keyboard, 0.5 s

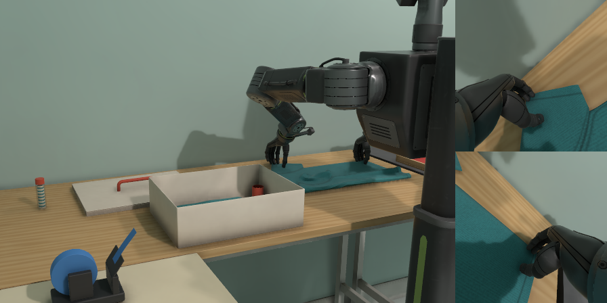R 500 478 1736, 0 100 0, -39 0 92, 29, tips 13 19 104, 18 61 105, 4 60 105, -10 61 102, -23 62 92. L 192 478 1692, 0 100 0, 41 0 -91, 36, tips 13 -15 105, 18 -64 105, 3 -64 105, -10 -64 102, -24 -65 92. Base. Camera 492, 0 25 97, 100 0 0

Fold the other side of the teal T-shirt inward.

R> d1 f1 s4 x24 thumb 1 16 -4 index -1 -9 -2 middle 0 -5 -1 ring 0 -6 0 little 0 -5 0 L> d2 s4 x26 thumb 1 -17 -4 index 0 9 -1 middle 0 6 -1 ring 0 5 0 little 0 6 0
